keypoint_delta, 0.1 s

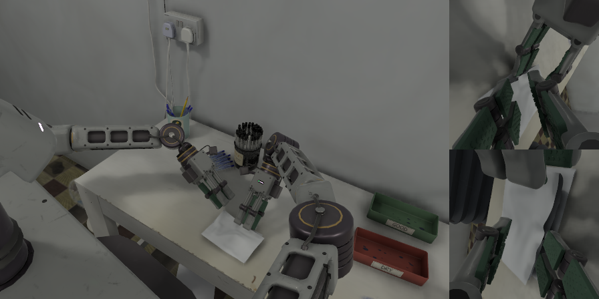R 93 727 575, -41 71 -58, 42 70 57, 42. L 21 692 627, 66 58 -48, 48 -81 -34, 22. Camera 770, 2 63 78, 100 -4 0

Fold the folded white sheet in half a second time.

R498506496496490496493493493 L500498499499500500499500500
